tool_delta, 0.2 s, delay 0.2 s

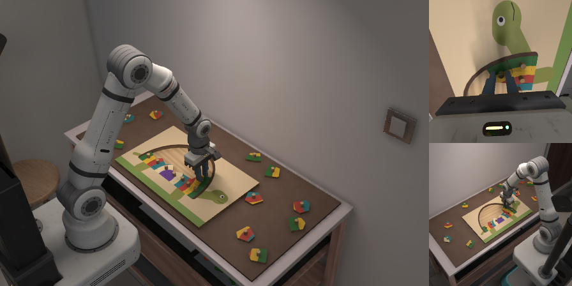R -80 1216 1285, 2 100 -1, -69 1 -73, 21. Base. Camera 2068, -2 64 77, 100 3 0

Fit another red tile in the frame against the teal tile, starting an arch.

R565478477500499482505 B500500500
